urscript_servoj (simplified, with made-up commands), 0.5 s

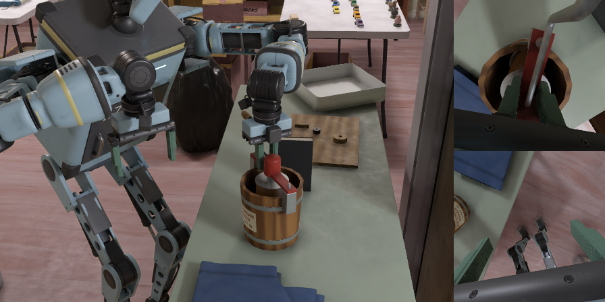R joints 133 50 -82 116 -74 102 -94, 440 -220 307, 0 0 -100, -31 -95 0, 110. L joints 126 23 -94 92 -85 88 45, 528 82 201, 0 0 -100, 40 92 0, 24. Torso joints 365. Base. Camera 1277 -840 902, -60 63 -49, 73 68 -3
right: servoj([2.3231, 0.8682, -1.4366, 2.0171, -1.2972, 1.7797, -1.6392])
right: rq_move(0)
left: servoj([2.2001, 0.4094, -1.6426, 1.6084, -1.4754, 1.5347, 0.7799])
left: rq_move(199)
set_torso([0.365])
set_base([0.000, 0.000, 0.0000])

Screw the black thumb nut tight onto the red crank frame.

left: servoj([2.2001, 0.4100, -1.6420, 1.6111, -1.4756, 1.5347, 0.7822])
left: rq_move(139)
